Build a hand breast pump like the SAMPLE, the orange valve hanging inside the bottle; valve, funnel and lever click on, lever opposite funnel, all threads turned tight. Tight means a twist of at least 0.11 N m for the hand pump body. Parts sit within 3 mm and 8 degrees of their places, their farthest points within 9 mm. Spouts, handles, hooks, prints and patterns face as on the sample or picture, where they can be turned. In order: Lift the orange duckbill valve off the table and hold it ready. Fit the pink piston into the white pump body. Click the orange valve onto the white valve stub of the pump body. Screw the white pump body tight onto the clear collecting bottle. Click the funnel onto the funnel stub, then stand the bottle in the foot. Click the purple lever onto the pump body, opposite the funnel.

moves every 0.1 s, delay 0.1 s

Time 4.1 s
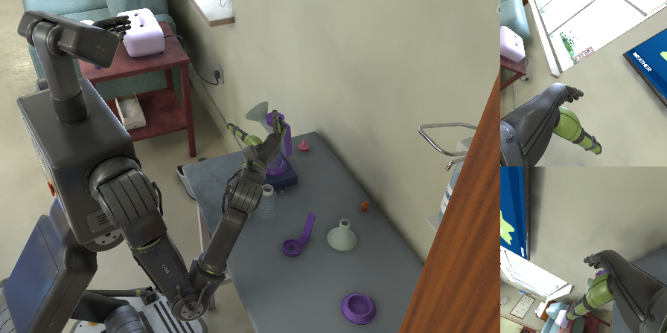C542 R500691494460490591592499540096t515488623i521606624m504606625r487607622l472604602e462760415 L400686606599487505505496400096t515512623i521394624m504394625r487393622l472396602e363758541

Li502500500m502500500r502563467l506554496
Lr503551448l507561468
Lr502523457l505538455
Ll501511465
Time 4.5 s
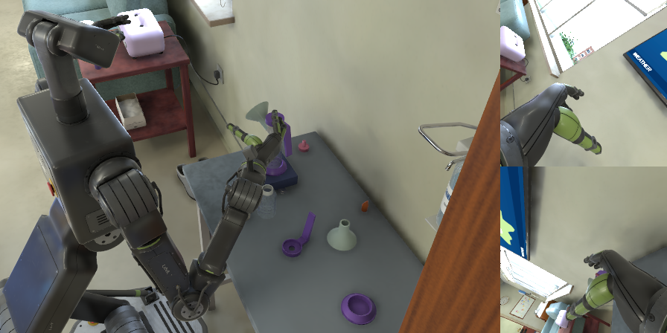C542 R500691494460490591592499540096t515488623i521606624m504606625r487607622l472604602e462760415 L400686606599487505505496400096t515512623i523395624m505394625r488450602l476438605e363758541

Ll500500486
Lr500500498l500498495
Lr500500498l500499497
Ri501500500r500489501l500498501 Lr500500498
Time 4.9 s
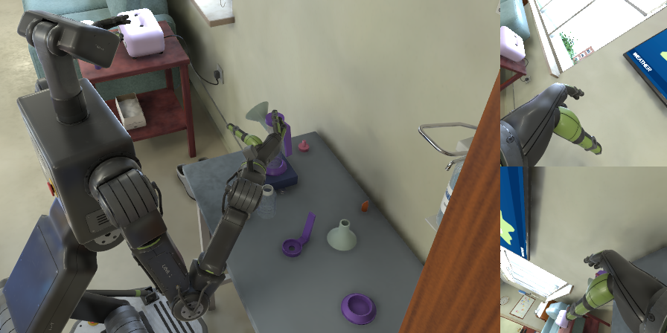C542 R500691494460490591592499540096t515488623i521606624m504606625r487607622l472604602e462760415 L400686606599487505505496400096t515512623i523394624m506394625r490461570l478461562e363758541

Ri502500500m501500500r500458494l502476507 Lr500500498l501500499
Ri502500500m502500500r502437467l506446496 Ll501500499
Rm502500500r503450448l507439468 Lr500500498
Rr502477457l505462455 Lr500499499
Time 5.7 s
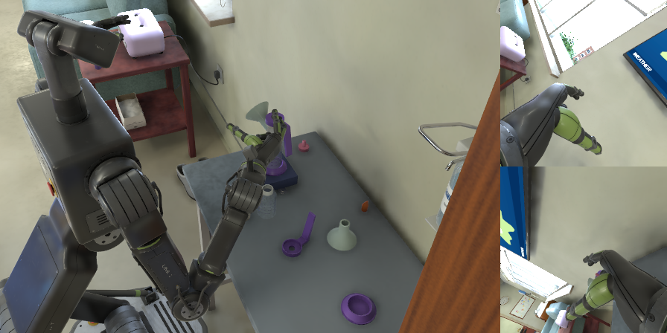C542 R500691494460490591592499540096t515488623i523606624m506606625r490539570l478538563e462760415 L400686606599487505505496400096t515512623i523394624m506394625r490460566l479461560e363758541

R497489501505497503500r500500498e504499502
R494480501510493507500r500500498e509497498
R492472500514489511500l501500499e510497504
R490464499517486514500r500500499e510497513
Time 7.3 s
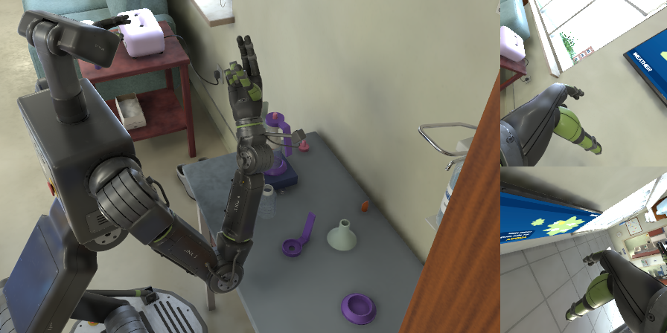C542 R494637481476403501504500600096t515488623i523606624m506606625r490540566l479539560e481751428 L400686606599487505505496400096t515512623i523394624m506394625r490460566l479461560e363758541

R513481494507473521500e509492511
R513483497506473521500e510492509
R514485499505473521500
R516486501504473521500
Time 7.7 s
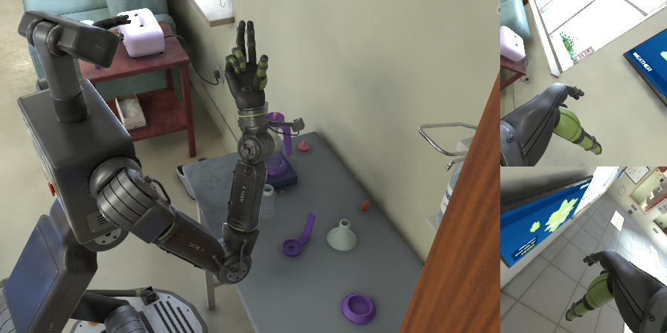C542 R501629479511401489466486593096t515488623i523606624m506606625r490540566l479539560e486748432 L400686606599487505505496400096t515512623i523394624m506394625r490460566l479461560e363758541

R517488503503472521500
R517490505503472521500
R518492508503473522500
R518495511502474522500
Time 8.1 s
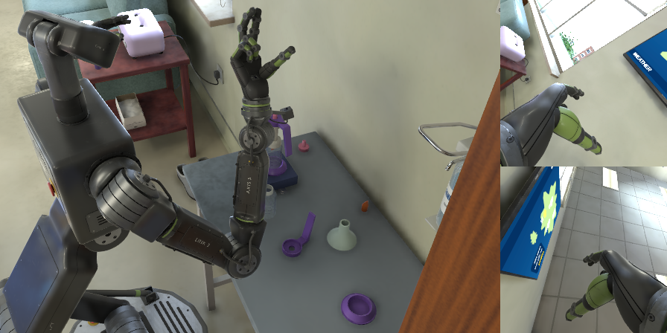C542 R510624481545411496438466571096t515488623i523606624m506606625r490540566l479539560e491743433 L400686606599487505505496400096t515512623i523394624m506394625r490460566l479461560e363758541

R519497514501474523500
R519500516501474524500
R519503517500475525500
R520507520499477526500
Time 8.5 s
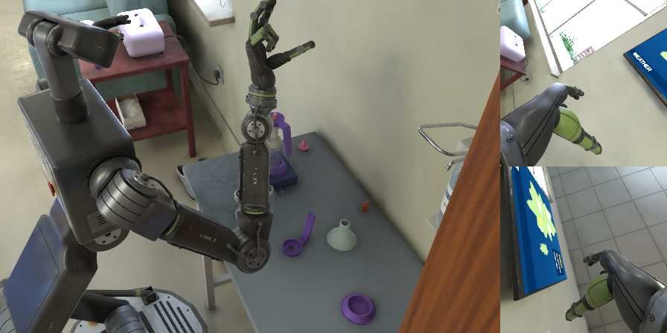C542 R520625489571431518432442544096t515488623i523606624m506606625r490540566l479539560e497738432 L400686606599487505505496400096t515512623i523394624m506394625r490460566l479461560e363758541

R520511522498478528500
R519515523497479529500
R517518523496480529500
R516522523495482530500
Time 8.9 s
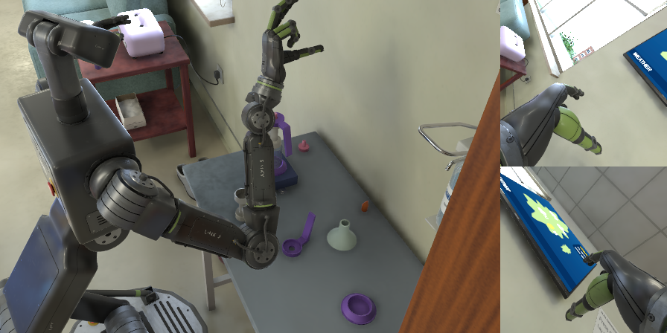C542 R528631499582461542447420528096t515488623i523606624m506606625r490540566l479539560e501732431 L400686606599487505505496400096t515512623i523394624m506394625r490460566l479461560e363758541

R514526523494484531500
R512531522493485532500
R509533520492487533500
R506537517491489534500
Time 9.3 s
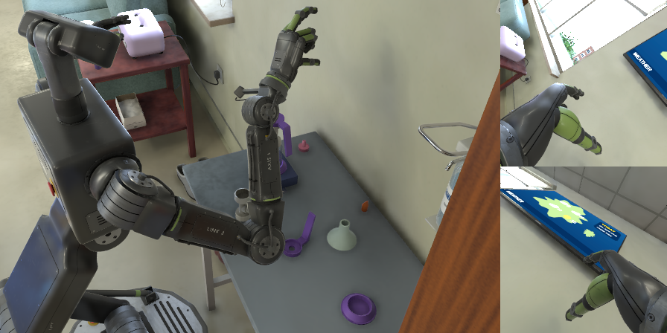C542 R535646512575510566488405528096t515488623i523606624m506606625r490540566l479539560e505728430 L400686606599487505505496400096t515512623i523394624m506394625r490460566l479461560e363758541

R503539514490491534500
R500542510489493534500
R497543506488496534500e505492501
R495543500487499534500
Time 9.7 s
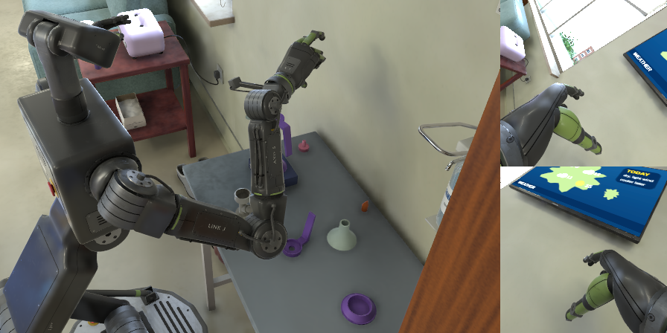C542 R535666518550553569531415543096t515488623i523606624m506606625r490540566l479539560e506725433 L401686606599487505505496400096t515512623i523394624m506394625r490460566l479461560e363758541

R494542493485501533500
R493541486485504532500
R494540480484509532500
R497536474484513529500
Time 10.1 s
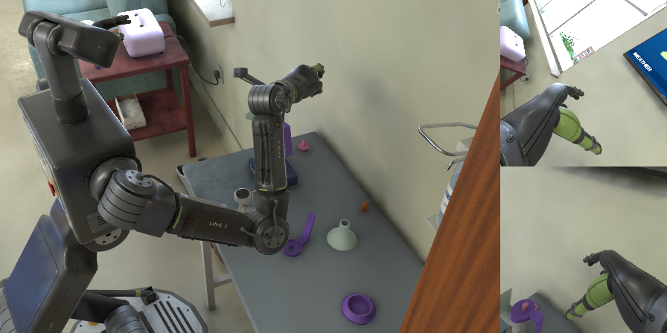C542 R531684515522580556563445554096t515488623i523606624m506606625r490540566l479539560e507723434 L401686606599487505505496400096t515512623i523394624m506394625r490460566l479461560e363758541

R501530470486515524500e506490490
R505524468489515520500e510486476
R508519469492515516500e510486470
R507512478496511510500e506490477
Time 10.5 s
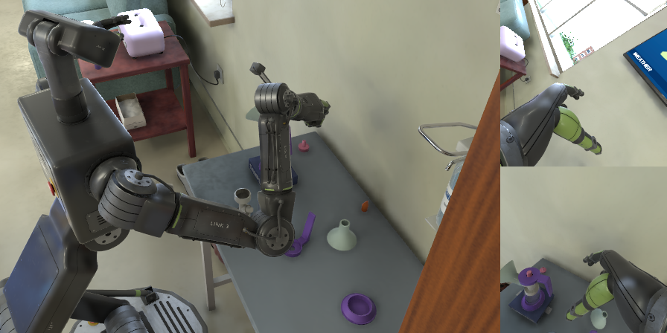C542 R531699501496593536589488543096t515488623i523606624m506606625r490540566l479539560e510719429 L401686606599487505505496400096t515512623i523394624m506394625r490460566l479461560e363758541

R503504490
hold
R499499500
hold
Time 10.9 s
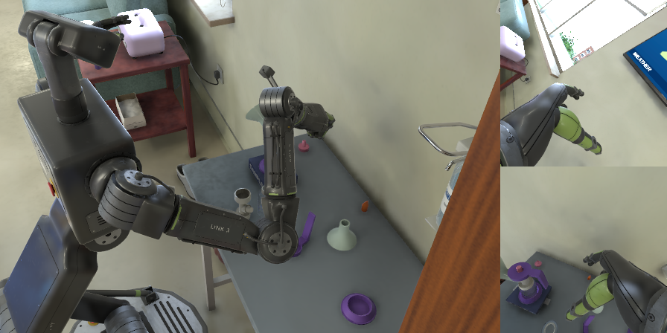C542 R532702497493594534593494537096t515488623i523606624m506606625r490540566l479539560e511717423 L401686606599487505505496400096t515512623i523394624m506394625r490460566l479461560e363758541

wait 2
R499498498
hold
R500498498
hold
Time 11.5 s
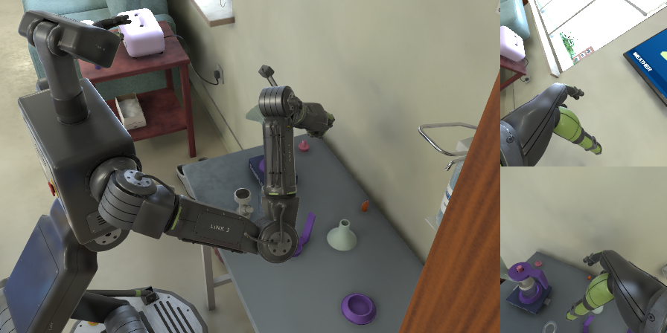C542 R532701497493594534593494537096t515488623i523606624m506606625r490540566l479539560e511717423 L401686606599487505505496400096t515512623i523394624m506394625r490460566l479461560e363758541

hold
R505505499t500506501i500490501m500493500e501497491 L504500498502503503500t500494501i500509501m500507500
R511512500499502500500t500512501i500485501m500488500e501497486 L509502498505507507500t500488501i500515501m500512500
R518520500499508501500t500512501i501487500m500488500e499502490 L517506496507509509500t500488501i501514500m500512500
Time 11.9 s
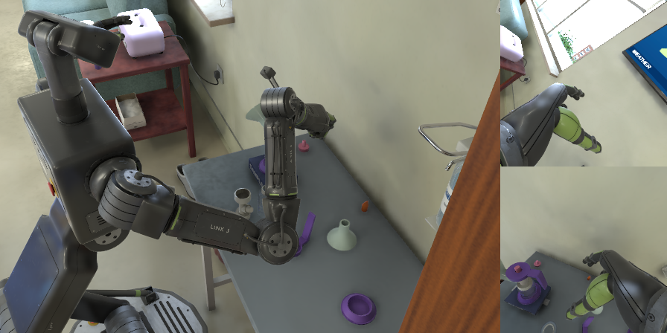C542 R534703497493594533593494536094t515491624i523599625m506602625r490540566l479539560e511716422 L402687605600490502501498400094t515509624i523400625m506398625r490460566l479461560e363758541

R523527500498514501500t500513500i501489500m500488500 L525509494507509509500t500487500i501511500m500512500
R527532500498518501500t500512500i500488500m500488500 L533512494507509509500t500488500i500512500m500512500
R530535500498520501500t500513500i500487500m500488500 L537514493507509509500t500487500i500513500m500512500
R532536500497520501500t500512500i500488500m500488500 L539515491506508509500t500488500i500512500m500512500
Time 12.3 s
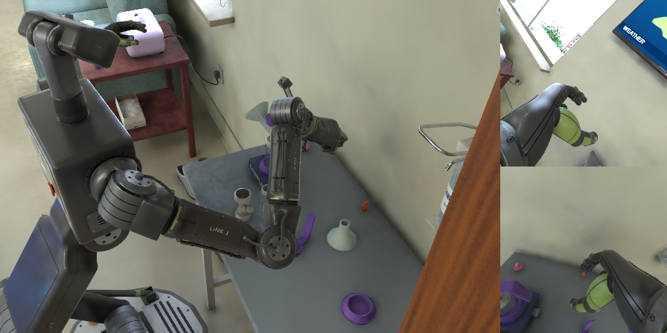C542 R545715498498595532599496516062t515508624i524582625m506586625r490540566l479539560e510718420 L414692603599505487487508401061t515492624i524418625m506414625r490460566l479461560e362757543

R532536499497520501500t500511500i500488500m500488500 L539515491505508508500t500489500i500512500m500512500
R531536499498519501500t500510500i500488500m500488500 L538514491506507508500t500490500i500511500m500512500
R531536499498518501500t500509500i500495500m500488500 L538514491506507508500t500491500i500505500m500511500
R530535498498519501500t500510500i500495500m500495500 L539514491506507508500t500491500i500504500m501505500
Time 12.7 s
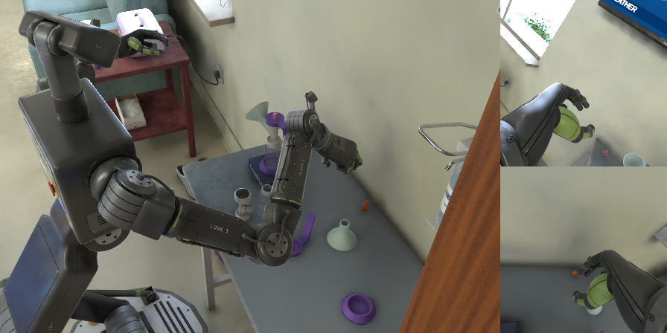C542 R559732498505596527599499487033t515521624i524567625m506571625r490540566l479539560e508722424 L431700599595519477474514404033t515479624i524432625m506429625r490460566l479461560e364757544

R530536499497520501500t500503500m500495500 L539514492506508508500t500497500m501504500
R530536499497520501500t500504500 L539514492506508508500i500501500m500501500
R530536499497521501500t500502499i500498499m500497499r500500499 L538513492506508509500t500497499i500503499m500504499r500500499l500500499e514495514
R526533499497523501500t501508498i499496499m500496498r500500497l500500498 L535512492506509509500t500499500i500501500m500501500l500501500
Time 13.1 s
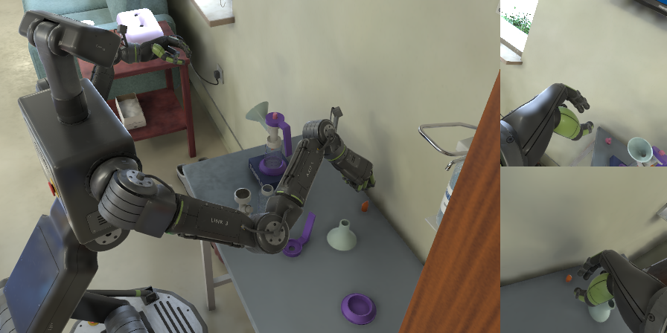C542 R571746497509597522592500462023t515527625i524564626m506565626r490540566l479539560e507724433 L446706597590531469463517409025t515474624i524434625m507434625r490460566l479461560e368756549

R520529500497522501500t500501500i500501500m501500500r500500499l500499500 L529509494507509509500t500496499i500502499m500502499
R512521501498518500500i500501501m500501501r500500501l500500501 L519505496507508509500t500499500i500499500m500499500
R505514501499514500500l500500501 L511502497506507508500
R501506500499508500500 L504500498503504504500t500501501
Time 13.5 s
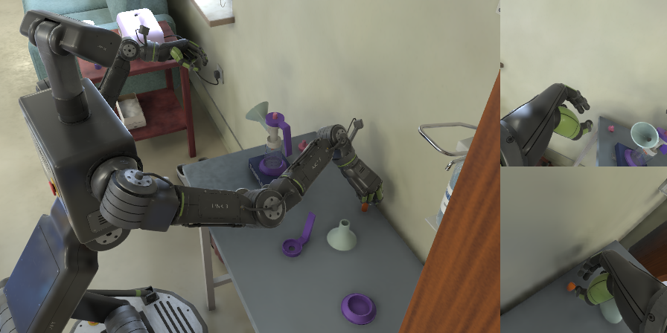C542 R581759497513598514576499435018t515530624i524564625m507564625r490540565l479539559e505720448 L459711594580546462449520416020t515471624i524436625m506436625r490460566l479461560e372752557

Ll500499500
L500498498500500500500
hold
Lr500500501
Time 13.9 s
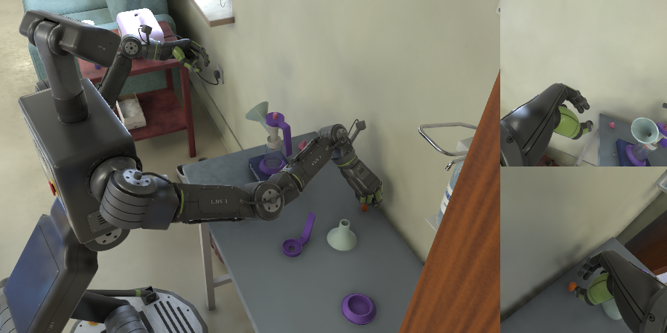C542 R581761497514598512572499430019t515529624i524564626m506564625r490540566l479539560e504718452 L460711594577550460445520419022t515472625i524435625m506435625r490460566l478461559e372750559

R500501500501503500500
R500504501501506500500
R500508501500508500500
R500511502500508500500t500501500i500498500m500499500 L499499499
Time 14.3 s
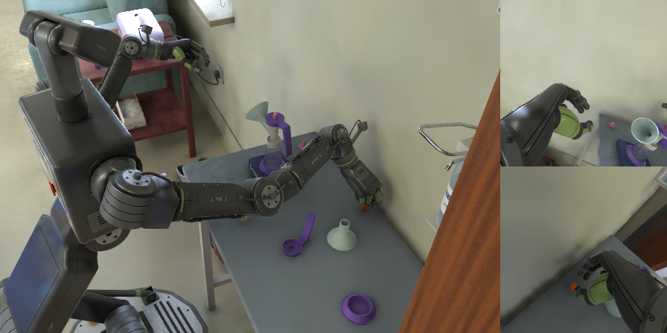C542 R582763498514598512567499426019t515529624i524564626m506564625r490540566l479539560e504717454 L460711594577550460445520419022t515472625i524435625m506435625r490460566l478461560e372750559

R500511501t500505499i500496499m500497499r500500499l500500499
R500510500t500505500i500494500m500495500r500500499l501500500
R500506498i500494500m500495500r501500500
Rt500503500i500495500m500496500r500500501
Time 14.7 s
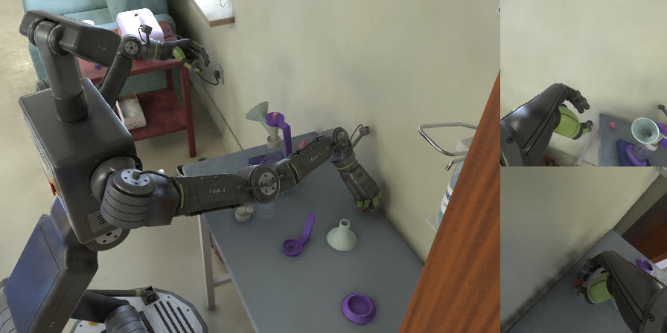C542 R582767499515598511563499422013t515533624i524560625m506561625r490540566l479539559e502713461 L460711594577550460445520419022t515472625i524435625m506435625r490460566l478461560e372750559

R499500499t500504500i500494500m500495500
R499500499t500499500i500499500m500495500
Rt500501500i499498499m500499500
Rt501507498i499496498m500499498r500500498l500500499
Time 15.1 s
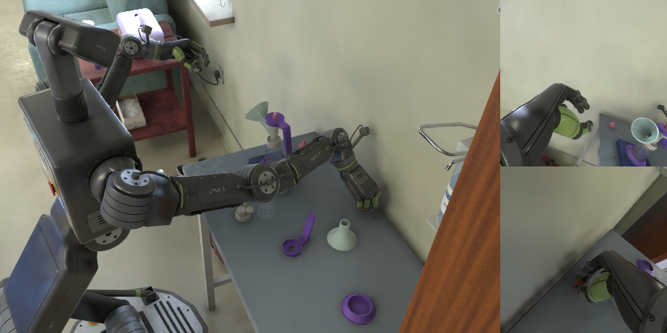C542 R582768499515598511563499422008t515533625i524556626m506556626r490540566l479539560e502712461 L460711594577550460445520419022t515472625i524435625m506435625r490460566l478461560e372750559

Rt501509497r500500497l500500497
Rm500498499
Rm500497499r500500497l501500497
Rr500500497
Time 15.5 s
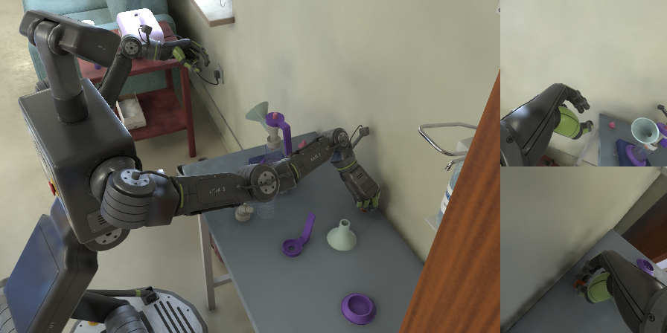C542 R582768499515598511563499422007t515535624i524556626m506558625r490540564l479539557e502713461 L460711594577550460445520419022t515472625i524435625m506435625r490460566l478461560e372750559

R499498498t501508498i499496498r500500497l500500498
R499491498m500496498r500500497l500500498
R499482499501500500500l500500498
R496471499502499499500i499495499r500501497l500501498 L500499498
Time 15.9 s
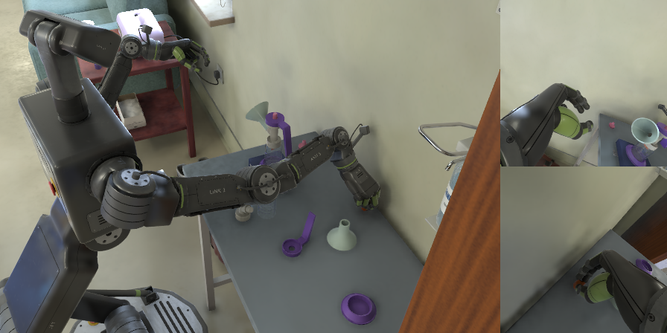C542 R582766499515598512563500422007t515535624i524555625m506558625r490540560l479539554e502713460 L460711594577550460445520419022t515472625i524435625m506435625r490460566l478461560e372750559

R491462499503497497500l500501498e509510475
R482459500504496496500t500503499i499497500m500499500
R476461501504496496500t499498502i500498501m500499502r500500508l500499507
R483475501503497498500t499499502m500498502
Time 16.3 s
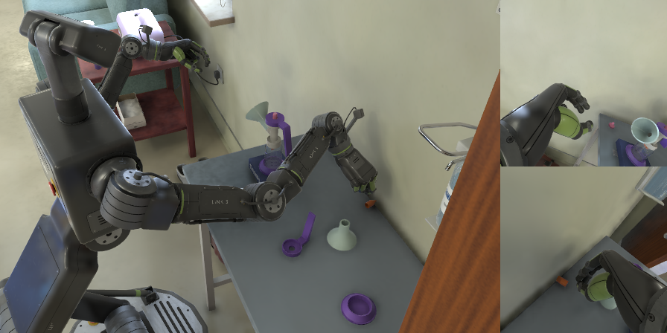C542 R577750499519597517566500425000t516541622i523551625m506553624r490541558l479540552e505717451 L461711594577550460445520419022t515472625i524435625m506435625r490460566l478461560e372750559

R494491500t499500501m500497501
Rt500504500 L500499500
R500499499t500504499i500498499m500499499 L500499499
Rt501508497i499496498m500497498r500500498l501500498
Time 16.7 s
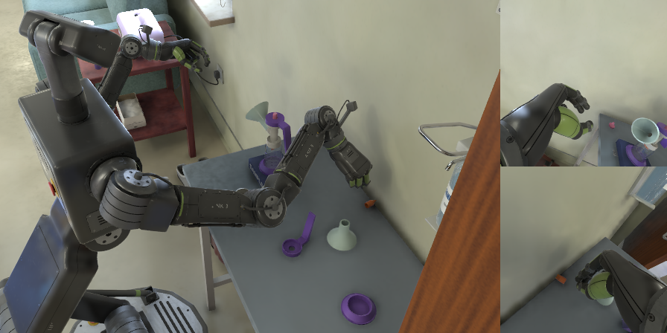C542 R574746500520596519568500427000t515540624i524551626m506551625r490540566l478539560e505719448 L461712594577550460445520419022t515472625i524435625m506435625r490460566l478461560e372750559

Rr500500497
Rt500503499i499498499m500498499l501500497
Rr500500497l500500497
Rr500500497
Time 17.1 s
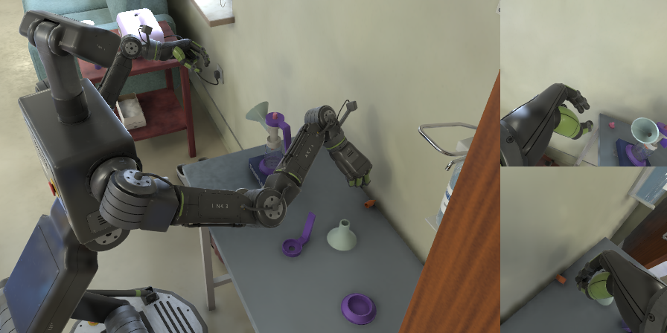C542 R574746500520596519568500427000t515541624i523550625m507551625r490540563l479539557e505719447 L460711594577550460445520419022t515472625i524435625m506435625r490460566l478461560e372750559

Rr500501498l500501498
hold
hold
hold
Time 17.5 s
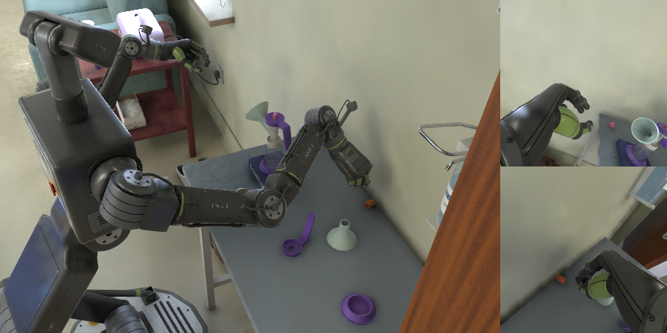C542 R574746500520596519568500427000t515541624i523550625m507551625r491541561l479540555e505719447 L460712594577550460445520419022t515472625i524435625m506435625r490460566l478461560e372750559

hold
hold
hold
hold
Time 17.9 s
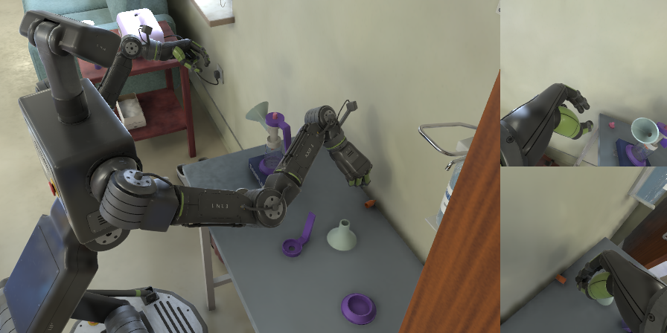C542 R574746500520596519568500427000t515541624i523550625m507551625r491541561l479540555e505719447 L460712594577550460445520419022t515472625i524435625m506435625r490460566l478461560e372750559

hold
Rt501503499i500499500
Rt500493502i502511503m499494495
Rt500475504i501529504m498487479r499500501l500500501
Rt498461502i495544501m499489462r499500502l500500502
